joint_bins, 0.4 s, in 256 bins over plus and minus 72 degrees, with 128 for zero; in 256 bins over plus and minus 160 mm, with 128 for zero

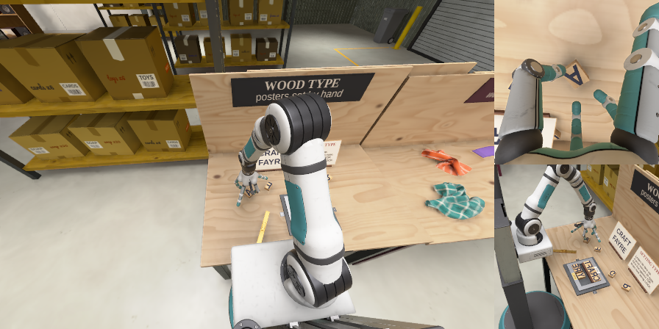R joints -15 31 119 0 30 -25, 496 119 61, 0 0 -100, 76 65 0, 64, tips 0 -41 146, 111 -36 131, 23 32 147, -24 32 146, -111 -36 131. Torso joints 743. Base. Camera 19 179 835, 64 -7 -77, -11 -99 0

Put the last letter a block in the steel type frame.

128 130 128 128 127 128 107 128 128 128 128 128 128 128 128 128 128 128 128 128 128 128 128 128 128 128
